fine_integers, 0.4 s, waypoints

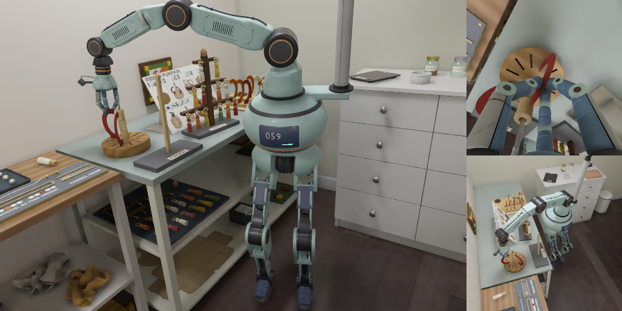R 76 -701 924, 3 -9 -100, -98 18 -4, 1, tips 0 -11 146, 6 5 146, -6 5 146. Base. Camera 1241 202 1283, -87 -28 -40, -28 96 -7
7574,-70100,92370,19873,-23869,1324,70,0,-1056,14646,552,464,14587,-557,468,14571,0,0,0

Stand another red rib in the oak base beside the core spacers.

7567,-70104,92231,19875,-23878,1306,0,0,-606,14446,2,114,14237,-7,118,14221,-7,1,0
